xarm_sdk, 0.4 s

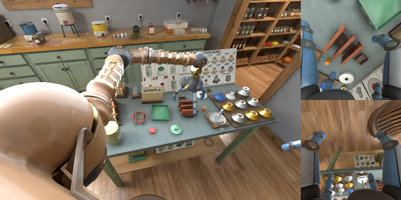R 584 -345 231, 0 0 -100, 0 100 0, 195, tips 0 -110 179, 109 0 179, 0 109 179, -109 0 179. L 758 220 95, 0 0 -100, -65 76 0, 171, tips 0 95 179, 143 0 161, 0 -96 179, -145 0 158. Base. Head 37 44. Camera 103 49 686, 57 44 -70, 61 -79 0
right.set_servo_cartesian([584.0, -345.2, 230.5, 180.0, -0.1, 180.0])
right.set_gripper_position(850)
right.move_thumb(0.0, -109.6, 178.9)
right.move_index(109.4, 0.0, 179.0)
right.move_middle(0.0, 109.4, 179.0)
right.move_ring(-109.4, 0.0, 179.0)
left.set_servo_cartesian([758.0, 219.8, 94.7, 179.9, 0.0, -139.4])
left.set_gripper_position(746)
left.move_thumb(0.0, 95.4, 179.1)
left.move_index(142.6, 0.0, 160.6)
left.move_middle(-0.3, -95.6, 179.2)
left.move_ring(-145.2, -0.2, 158.4)
base.move(0.0, 0.0, 0.0)
head.move(37.4, 44.0)

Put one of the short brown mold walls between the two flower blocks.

right.set_servo_cartesian([583.9, -345.2, 230.6, 180.0, -0.1, 180.0])
left.set_servo_cartesian([758.5, 219.7, 78.3, 180.1, 0.1, -139.0])
left.set_gripper_position(633)
left.move_thumb(0.0, 85.4, 179.2)
left.move_index(146.6, 0.0, 156.8)
left.move_middle(-0.3, -77.7, 179.2)
left.move_ring(-145.7, -0.3, 158.2)
base.move(0.1, 0.0, 0.0)
